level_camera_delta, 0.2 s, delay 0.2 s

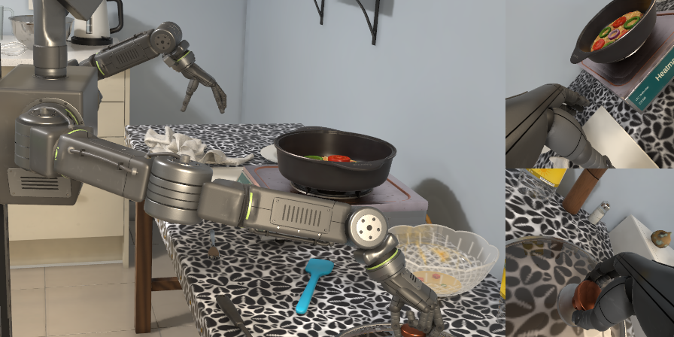R 292 620 1172, 0 100 0, 96 0 -26, 30, tips 12 17 105, 20 60 106, 6 59 106, -8 34 55, -17 33 50. L -104 457 2020, 0 100 0, -100 0 -8, 81, tips 13 10 103, 18 -89 104, 3 -90 105, -11 -90 102, -24 -88 86. Base. Camera 682, 1 29 96, 100 -5 0

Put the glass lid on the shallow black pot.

R500495500500500500483t501512497i499497498m499492497r500500497l500500498 L500500500500500500500 B500500500
